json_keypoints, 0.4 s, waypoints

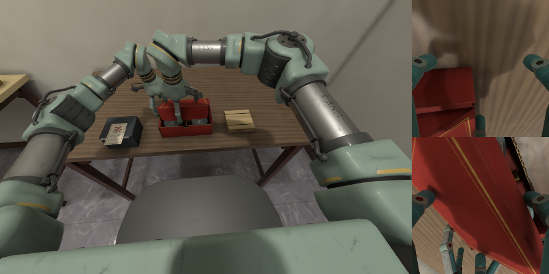R 559 59 107, 25 -1 -97, -46 88 -13, 127, tips 0 -73 147, 60 34 148, -63 37 147. L 663 143 42, 13 -19 -97, 87 49 2, 124, tips 0 70 147, 61 -35 147, -60 -36 146. Base. Camera 102 -5 492, 60 -5 -80, -9 -100 0
{"right": {"points": [529.1, 60.3, 222.6, 593.0, -5.8, 116.0, 525.8, 123.9, 97.0], "thumb": [0.0, -72.8, 147.0], "index": [59.9, 34.4, 147.6], "middle": [-63.3, 36.5, 147.0]}, "left": {"points": [647.0, 165.6, 159.1, 725.9, 177.8, 44.3, 600.4, 107.4, 40.7], "thumb": [0.0, 70.2, 146.8], "index": [60.8, -35.2, 146.6], "middle": [-59.7, -35.5, 146.5]}, "base": [0.0, 0.0, 0.000]}

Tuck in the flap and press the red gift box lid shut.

{"right": {"points": [543.9, 59.1, 212.0, 594.3, -1.4, 98.5, 528.5, 118.3, 88.1], "thumb": [0.0, -72.9, 146.9], "index": [59.0, 34.1, 147.6], "middle": [-63.3, 36.6, 147.0]}, "left": {"points": [644.6, 165.4, 158.8, 724.7, 177.0, 44.6, 598.4, 107.6, 39.9], "thumb": [0.0, 70.1, 146.8], "index": [60.9, -35.1, 147.1], "middle": [-58.3, -38.8, 146.8]}, "base": [0.7, 0.0, 0.000]}
